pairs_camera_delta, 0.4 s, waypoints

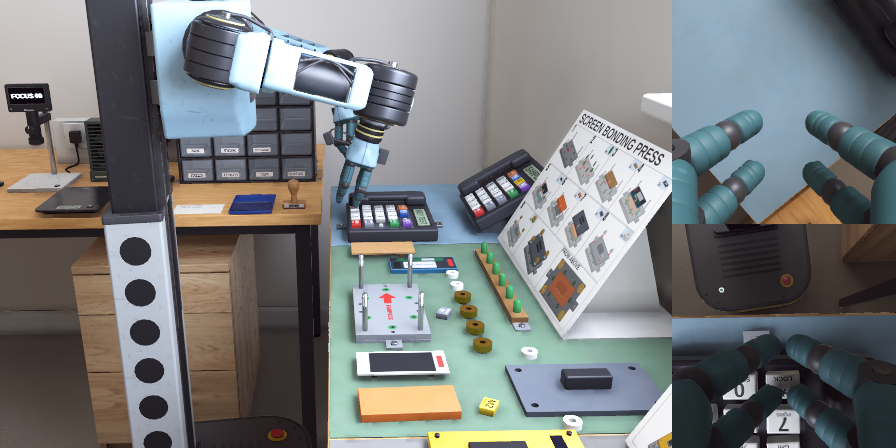R 27 -58 1511, -29 90 31, 0 -33 95, 2, tips 19 -9 131, 19 9 131, -19 10 131, -19 -9 131. L 58 -171 1689, 25 96 12, -64 26 -72, 25, tips 19 20 131, 19 -21 131, -19 -21 131, -19 20 131. Base. Camera 501, -2 -94 -33

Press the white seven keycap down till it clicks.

R: position x=+23 y=+3 z=+0 rotation rx=+0.0 ry=-0.1 rz=+0.3 grip=+1 thumb thumb_x=+0 thumb_y=+0 thumb_z=+0 index index_x=+0 index_y=+0 index_z=+1 middle middle_x=+0 middle_y=-1 middle_z=+0 ring ring_x=+0 ring_y=+0 ring_z=+0 | L: position x=+0 y=-1 z=-1 rotation rx=+0.1 ry=+0.0 rz=-0.1 thumb thumb_x=+0 thumb_y=+0 thumb_z=+1 index index_x=+0 index_y=+0 index_z=+0 middle middle_x=+0 middle_y=+1 middle_z=-1 ring ring_x=+0 ring_y=+0 ring_z=+0 | base forward=+0 left=+0 turn_left=+0.0
